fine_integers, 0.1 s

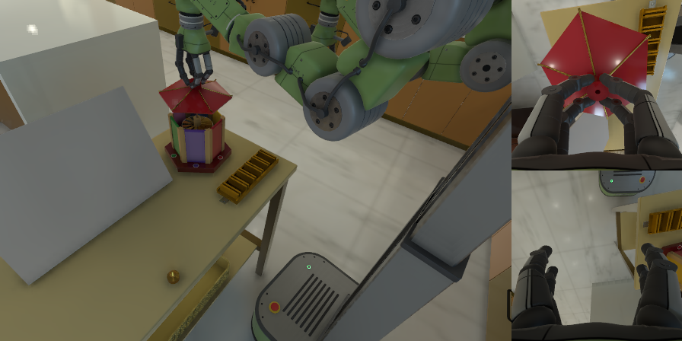R 434 -260 1064, 0 0 -100, 0 100 0, 126, tips 18 -74 147, 18 74 147, -18 74 147, -18 -74 147. L 602 125 1075, 0 0 -100, -100 0 0, 6, tips 20 11 145, 18 -11 145, -18 -9 144, -18 12 145. Base. Camera -18 605 1480, 43 -58 -69, -74 -67 10
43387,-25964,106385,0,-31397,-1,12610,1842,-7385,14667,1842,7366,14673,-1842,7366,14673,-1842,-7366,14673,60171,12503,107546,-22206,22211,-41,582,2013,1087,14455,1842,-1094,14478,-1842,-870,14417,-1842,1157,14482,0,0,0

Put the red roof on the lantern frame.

43373,-25954,106394,-1,-31408,5,12610,1842,-7381,14669,1842,7362,14675,-1842,7362,14675,-1842,-7362,14675,60123,12504,106035,-22197,22219,-28,0,1830,204,14053,1842,448,13778,-1842,432,13732,-1842,-441,13781,0,0,1
